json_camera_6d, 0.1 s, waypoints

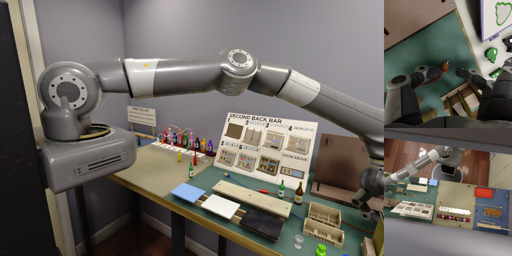R 537 270 523, 22 97 13, 38 4 -92, 32, tips 0 -29 158, 30 124 157, 0 27 160, -30 124 157. Base. Camera 1275, 1 -97 -25
{"arm": {"position": [0.537, 0.270, 0.523], "rotation": [0.898, -0.257, 0.356, 0.378, 0.040, -0.925], "gripper": 0.032, "thumb": [0.000, -0.029, 0.158], "index": [0.030, 0.124, 0.157], "middle": [0.000, 0.027, 0.160], "ring": [-0.030, 0.124, 0.157]}, "base": [0.000, 0.000, 0.000]}

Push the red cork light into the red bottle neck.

{"arm": {"position": [0.537, 0.272, 0.523], "rotation": [0.896, -0.261, 0.359, 0.381, 0.038, -0.924], "gripper": 0.025, "thumb": [0.000, -0.021, 0.158], "index": [0.030, 0.124, 0.157], "middle": [0.000, 0.022, 0.160], "ring": [-0.030, 0.124, 0.157]}, "base": [0.000, 0.000, -0.001]}
